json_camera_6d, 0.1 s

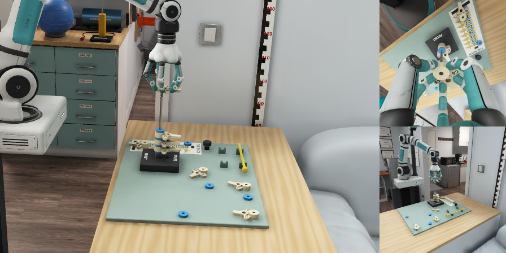R -82 -128 1801, -5 94 35, 99 1 12, 43, tips 0 -30 145, 25 -8 145, 18 24 145, -16 23 146, -20 -7 145. Base. Camera 802, 6 -94 -35
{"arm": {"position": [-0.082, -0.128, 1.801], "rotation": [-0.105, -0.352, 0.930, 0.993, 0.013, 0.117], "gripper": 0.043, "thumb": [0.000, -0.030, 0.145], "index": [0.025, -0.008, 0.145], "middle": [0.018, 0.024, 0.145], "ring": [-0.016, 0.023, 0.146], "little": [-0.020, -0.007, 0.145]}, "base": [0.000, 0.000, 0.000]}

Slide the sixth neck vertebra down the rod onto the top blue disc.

{"arm": {"position": [-0.083, -0.125, 1.801], "rotation": [-0.106, -0.352, 0.930, 0.993, 0.013, 0.118], "gripper": 0.028, "thumb": [0.000, -0.021, 0.142], "index": [0.011, -0.006, 0.139], "middle": [0.010, 0.013, 0.140], "ring": [-0.008, 0.011, 0.140], "little": [-0.010, -0.002, 0.140]}, "base": [0.000, 0.000, 0.000]}
